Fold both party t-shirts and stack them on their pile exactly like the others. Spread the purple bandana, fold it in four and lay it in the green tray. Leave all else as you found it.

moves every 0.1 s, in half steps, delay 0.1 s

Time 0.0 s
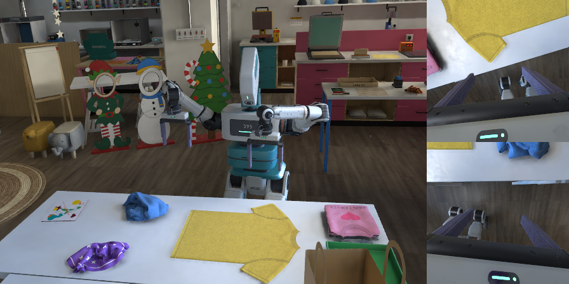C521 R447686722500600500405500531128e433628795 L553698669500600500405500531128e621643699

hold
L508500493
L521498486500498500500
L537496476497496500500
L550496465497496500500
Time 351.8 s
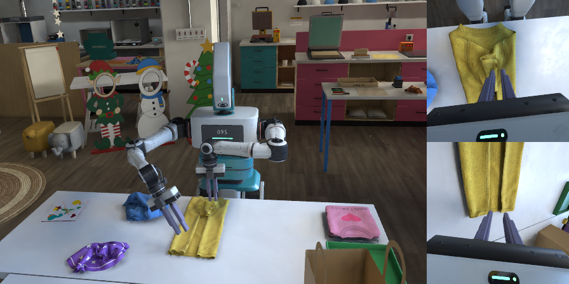C521 R464723581547585477583449478029e406669666 L492730655503600500600497491015e562662635

L516508500501500506500
L524512496502500507500
L527518495503500510500
L524530496502500514500
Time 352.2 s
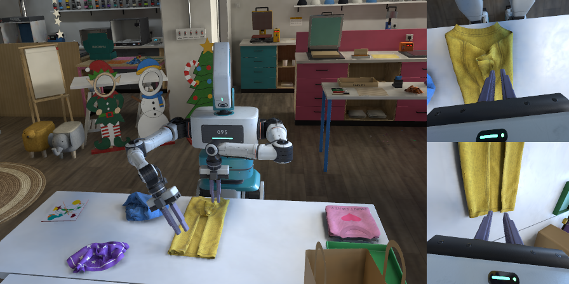C521 R464723581547585477583449478029e406669666 L495732654499600501600501491015e568664635

L520538498502500514500
L514538498
L506538499
L500532500
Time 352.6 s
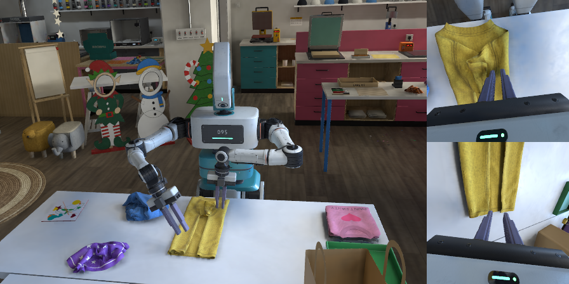C521 R464723581547585477583449478029e406669666 L499740654491600502599509491015e578670635

L500520500500500500497
L502510501
hold
L500506500500500500496
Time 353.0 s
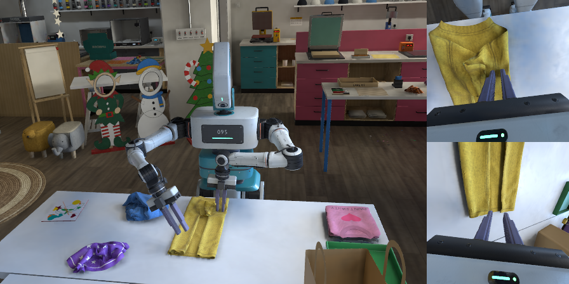C521 R464723581547585477583449478029e406669666 L499744654491600502599509491015e578672636

L502506501500500500508
hold
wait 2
L494504501501500498528
L488504503501500498540
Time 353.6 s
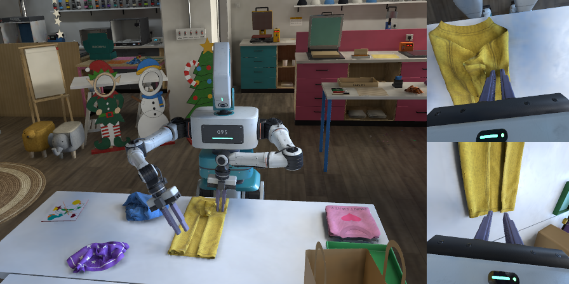C521 R464723581547585477583449478029e406669666 L499744654491600501599509491013e579672636

L486504505
L489506504500500500514e486498499
L486506505e486498499
L486506505500498500514e486502499
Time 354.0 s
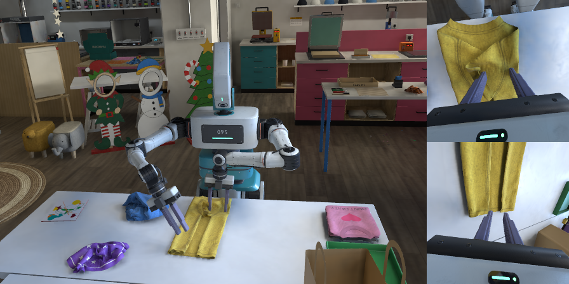C521 R464723581547585477583449478029e406669666 L496743654491600501599509491065e575672635

L483504505e486504499
L485506506502500501514e488500499
L483504505e488500499
L485504503502500501514e490506500
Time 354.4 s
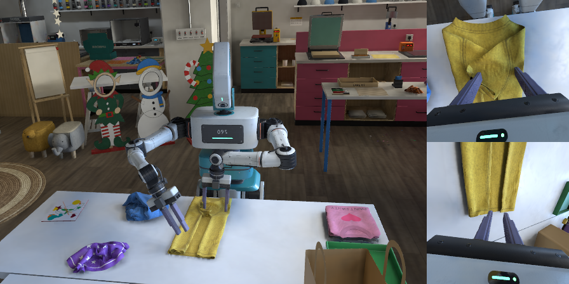C521 R464724581547585477583449478029e406670666 L493743655492600501599508491093e571671635

L482504504
L485506503500500503514
L483504505
L486504505
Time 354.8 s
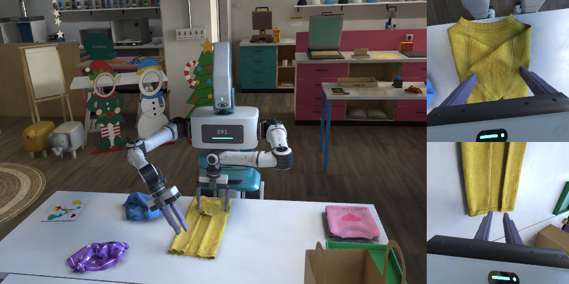C521 R464723581547585477583449478029e406669666 L490743656492600502599508491120e567671635

L483504505500498503497
L483502502
L489502501500500503496
hold
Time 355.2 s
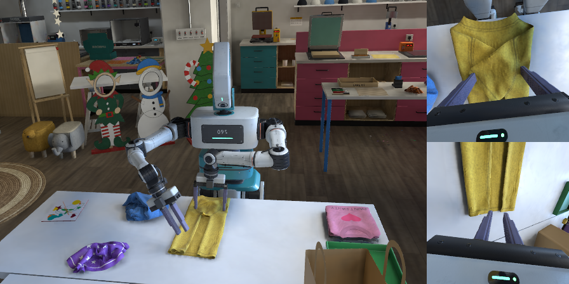C521 R464723581547585477583449478029e406669666 L487743657493600502599507491119e564671635

L497502500500500503503
hold
hold
hold
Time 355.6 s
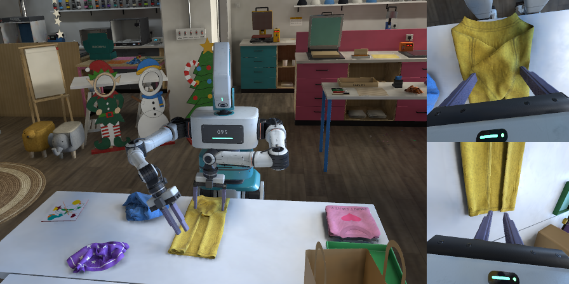C521 R464723581547585477583449478029e406669666 L486743657492600502599508491117e564671635

hold
L500504500
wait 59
L500506500498500499500
L500510503499500494500
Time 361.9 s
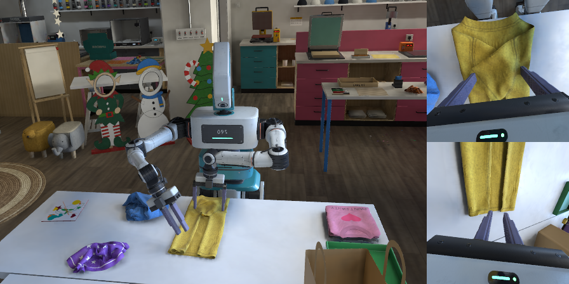C521 R464723581547585477583449478029e406669666 L486743657492600502599508491120e564671635

L501510506499500494500
L500508513499500494500
L501508518
L501506521
